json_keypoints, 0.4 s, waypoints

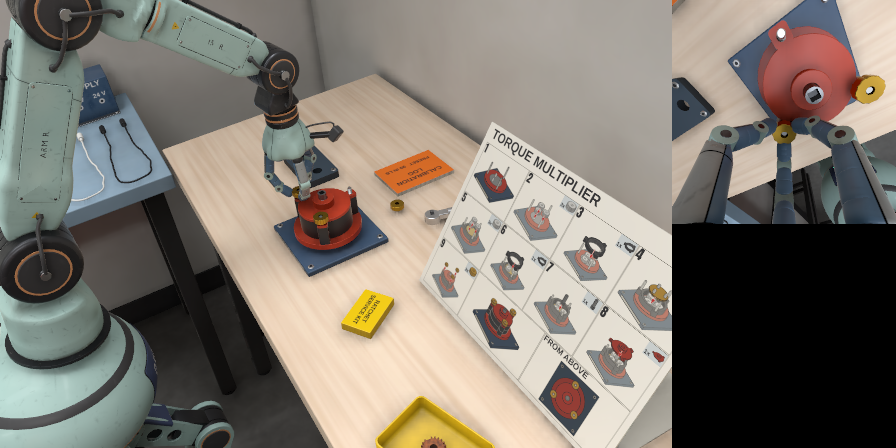R 418 56 98, 1 0 -100, -88 -48 -1, 21, tips 0 -18 146, 16 9 146, -16 9 146. Base. Camera 122 -908 791, 27 74 -62, 89 -44 -14
{"arm": {"points": [416.4, 56.2, 217.8, 435.6, 66.0, 98.0, 399.9, 46.5, 97.6], "thumb": [0.0, -18.1, 146.3], "index": [16.3, 9.2, 146.0], "middle": [-15.6, 9.3, 146.0]}, "base": [0.0, 0.0, 0.000]}

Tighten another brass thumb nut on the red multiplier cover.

{"arm": {"points": [416.4, 57.1, 220.5, 434.1, 75.2, 100.5, 399.6, 38.5, 100.5], "thumb": [0.0, -23.7, 146.1], "index": [21.1, 11.8, 145.6], "middle": [-20.7, 12.5, 145.6]}}
